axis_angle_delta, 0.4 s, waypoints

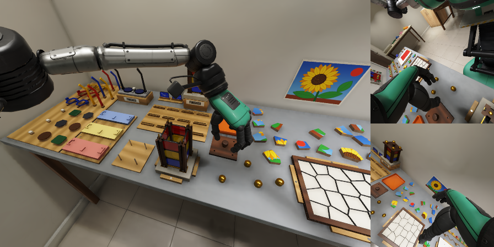R 408 -364 418, 1 0 -100, 100 -1 1, 96, tips 15 -12 123, 21 106 124, 4 106 125, -13 107 122, -28 104 102. L 432 -50 153, 1 -3 -100, 54 84 -2, 39, tips 14 -20 124, 24 -73 125, 6 -74 125, -10 -40 66, -22 -39 59. Base. Head 9 33. Camera 161 13 461, 72 13 -68, 15 -99 -3

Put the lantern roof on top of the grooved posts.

right position: 0.0 0.0 0.0
left position: 5.7 -4.8 -3.5; rotation: -0.01 0.00 1.00 45.8; gripper: 3.9; thumb: 0.0 0.0 0.0; ring: 0.0 0.0 0.0; little: 0.0 0.0 0.0
base: 0.0 0.0 0.0
